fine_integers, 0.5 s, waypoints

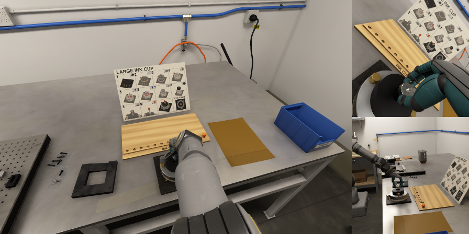R 413 30 112, 0 1 -100, 100 -1 0, 22, tips 12 23 104, 20 56 105, 5 58 106. Base. Camera 21 136 660, 73 -21 -65, -27 -96 0
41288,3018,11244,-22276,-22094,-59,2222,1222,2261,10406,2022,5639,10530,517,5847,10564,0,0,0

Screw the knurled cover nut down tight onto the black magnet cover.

41411,3007,10872,-30766,-6209,60,712,1464,4125,9810,1879,4747,10290,481,4900,10243,1,-7,-1
